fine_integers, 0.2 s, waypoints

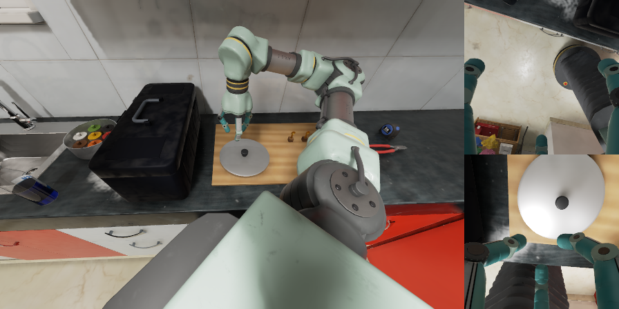R 349 -380 198, 1 1 -100, -94 -33 -1, 44, tips 0 -30 146, 26 15 147, -26 15 147. L 521 191 435, 0 0 -100, 0 -100 0, 142, tips 0 82 147, 71 -41 147, -71 -41 147. Base. Head -48 48. Camera 78 -60 544, 45 -50 -75, -74 -67 0
34859,-37981,19783,-25592,18084,-30,4388,0,-2975,14647,2601,1527,14704,-2585,1505,14684,52122,19090,43538,-31413,-7,28,14210,0,8201,14657,7110,-4103,14653,-7109,-4104,14653,0,0,0,-8363,8373

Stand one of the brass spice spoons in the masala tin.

32413,-44840,17523,-26498,16878,27,4417,0,-3042,14720,2607,1540,14699,-2595,1539,14673,52107,19080,43546,-31413,-7,25,14210,0,8201,14656,7110,-4103,14653,-7109,-4104,14653,-3,-2,0,-8360,8372
